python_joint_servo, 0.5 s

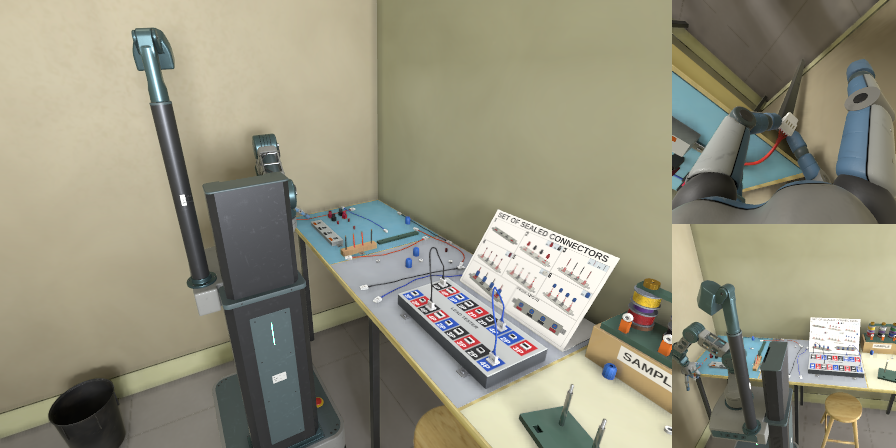R joints 70 -64 51 93 19 34 -17, 533 -296 -16, -1 -28 -96, 100 0 -1, 17, tips 0 -18 157, 106 0 151, 0 19 157, -107 0 151. Torso joints 592. Base. Camera -1124 158 731, 84 -36 -40, -41 -91 -5
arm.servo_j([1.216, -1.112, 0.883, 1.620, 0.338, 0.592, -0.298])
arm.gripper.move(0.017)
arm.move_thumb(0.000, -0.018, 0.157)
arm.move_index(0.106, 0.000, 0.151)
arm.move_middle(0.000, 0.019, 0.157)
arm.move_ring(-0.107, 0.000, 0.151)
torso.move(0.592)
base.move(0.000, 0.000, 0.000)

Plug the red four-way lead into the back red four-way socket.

arm.servo_j([1.217, -1.118, 0.886, 1.625, 0.343, 0.577, -0.289])
arm.gripper.move(0.002)
arm.move_thumb(0.000, -0.015, 0.156)
arm.move_index(0.112, 0.000, 0.148)
arm.move_middle(0.000, 0.014, 0.155)
arm.move_ring(-0.112, 0.000, 0.147)
base.move(0.000, 0.000, -0.001)
